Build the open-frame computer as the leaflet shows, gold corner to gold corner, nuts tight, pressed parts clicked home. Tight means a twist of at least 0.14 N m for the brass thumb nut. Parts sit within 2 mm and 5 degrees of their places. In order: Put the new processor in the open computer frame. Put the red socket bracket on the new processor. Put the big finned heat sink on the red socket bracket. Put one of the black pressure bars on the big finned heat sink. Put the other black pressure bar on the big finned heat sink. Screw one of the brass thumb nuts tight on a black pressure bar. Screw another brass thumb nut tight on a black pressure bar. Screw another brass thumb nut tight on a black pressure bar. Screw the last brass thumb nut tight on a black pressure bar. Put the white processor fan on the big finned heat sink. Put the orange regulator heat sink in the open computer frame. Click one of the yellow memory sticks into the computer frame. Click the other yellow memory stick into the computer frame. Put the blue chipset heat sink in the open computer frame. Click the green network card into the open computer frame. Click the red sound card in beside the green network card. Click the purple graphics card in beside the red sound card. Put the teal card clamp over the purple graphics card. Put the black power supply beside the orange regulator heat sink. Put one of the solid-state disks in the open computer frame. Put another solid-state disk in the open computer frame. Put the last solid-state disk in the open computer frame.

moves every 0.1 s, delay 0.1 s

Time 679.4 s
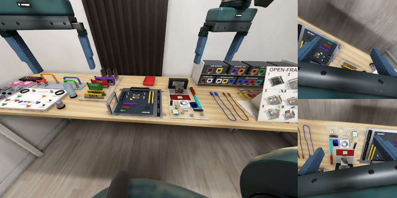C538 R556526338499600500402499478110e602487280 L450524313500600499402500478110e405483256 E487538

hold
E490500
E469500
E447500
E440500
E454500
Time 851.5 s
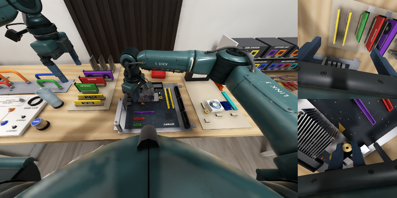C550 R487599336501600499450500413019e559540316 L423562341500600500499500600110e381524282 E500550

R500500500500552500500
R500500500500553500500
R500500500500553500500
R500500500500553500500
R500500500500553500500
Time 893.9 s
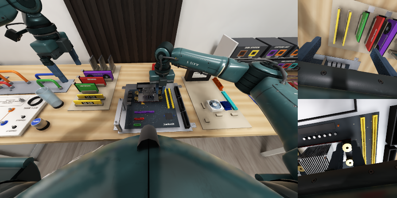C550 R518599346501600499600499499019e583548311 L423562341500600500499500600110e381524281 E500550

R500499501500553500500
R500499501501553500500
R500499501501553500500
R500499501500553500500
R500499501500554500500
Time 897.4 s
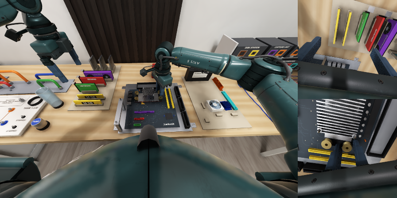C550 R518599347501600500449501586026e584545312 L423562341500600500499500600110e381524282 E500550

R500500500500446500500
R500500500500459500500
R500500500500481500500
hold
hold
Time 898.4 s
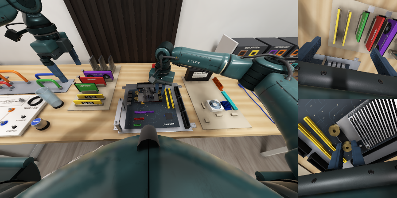C550 R518599347501600500406501533018e584544312 L423562341500600500499500600110e381524282 E500550

R500500500500532500493
R500500500500545500504
R499500500500549500500
R499500500500550500500
R499500500500550500500
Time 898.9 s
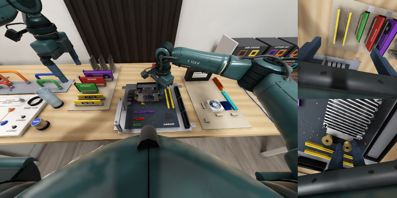C550 R518599347501600500449501586018e584545312 L423562341500600500499500600110e381524282 E500550

R499500500500550500500
R499500500500550500500
R499500500500550501500
R499500500500549501500
R499500500500550500500
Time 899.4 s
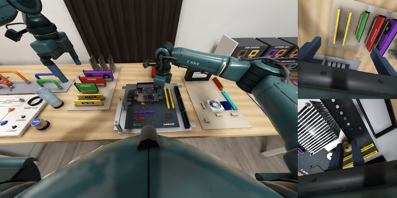C550 R518599347501600499541500591018e584546311 L423562341500600500499500600110e381524282 E500550

R499500501500550500500
R499500501500550500500
R500500500500550500500e500499500
R500500500501550500500
R500500500500551500500
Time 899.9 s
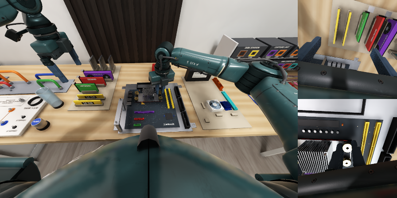C550 R518599347501600499598499520019e583548311 L423563341500600500499500600110e381524281 E500550

R500500500500551500500
R500500500500551500500
R500500500500551500500
R500500500500551500500
R499500500500539500500
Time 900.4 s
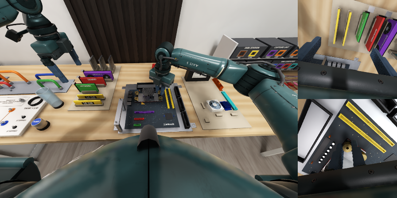C550 R518599347501600499573499431019e583549311 L423563341500600500499500600110e381524281 E500550

R499500500500519500500
hold
hold
R500500501500501500510
R500500501500500500506
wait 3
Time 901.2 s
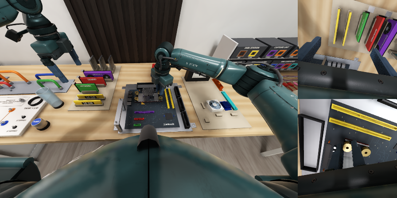C550 R518599347501600499553498415019e583550311 L423563341500600500499500600110e381524282 E500550

hold
R500498500
R500491499
R502484499500501500500
R512480497500503500500
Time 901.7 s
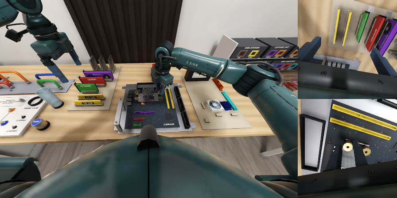C550 R518598347501600499553499415025e583549311 L423563341500600500499500600110e381524281 E500550

R524481493500504500500
R536490490500506500500
R544499488500508500540
R547505487500509500540
R547506487500508500540
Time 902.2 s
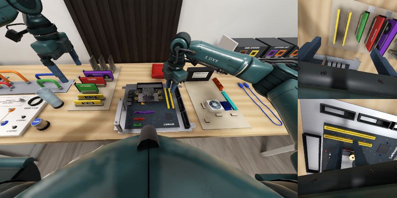C550 R533591342501600500544499410025e597547306 L423563341500600500499500600110e381524281 E500550

R547506487500508500540
R547506487500509500500
R548506487499509500500
R547505487499508500500
R547505487500508499500
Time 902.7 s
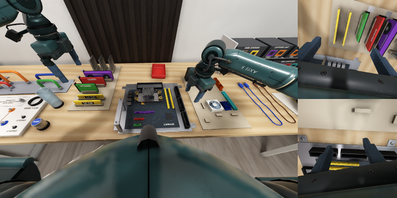C550 R559594335500600500529500404070e617548288 L423563341500600500499500600110e381524281 E500550

R546506488500509499500
R540505489500508500500
R532504491500506500500
R523503493499504500500
R516502496499503500500
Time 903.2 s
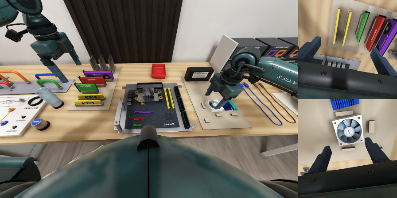C550 R582597328500600500514500401074e629546270 L423563341500600500499500600110e381524282 E500550

R509501498
hold
hold
hold
R499505501
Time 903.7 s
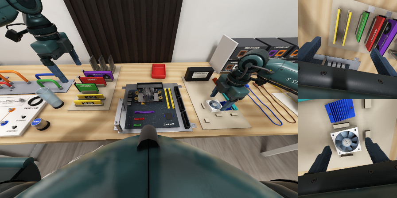C550 R587597327500600499512499401074e631545267 L423563341500600500499500600110e381524281 E500550

R499510501500499500500
R499514501
R500514501
R500509501
R500504500
